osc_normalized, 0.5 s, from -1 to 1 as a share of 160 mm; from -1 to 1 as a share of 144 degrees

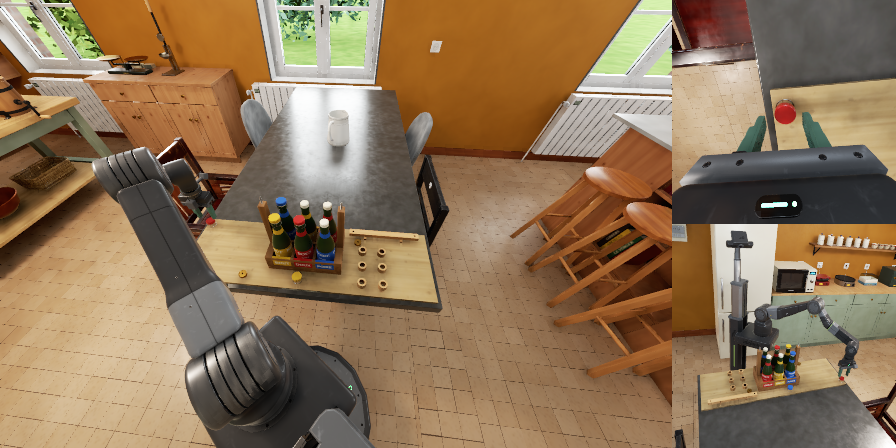R 743 -200 71, 0 0 -100, -82 -58 0, 52. Base. Head -49 48. Camera -115 -60 764, 44 -50 -74, -75 -66 0

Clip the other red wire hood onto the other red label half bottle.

[-0.016, -0.007, -0.185, 0.000, 0.000, 0.000, 0.06, 0.000, 0.000, 0.000, 0.000, 0.000]
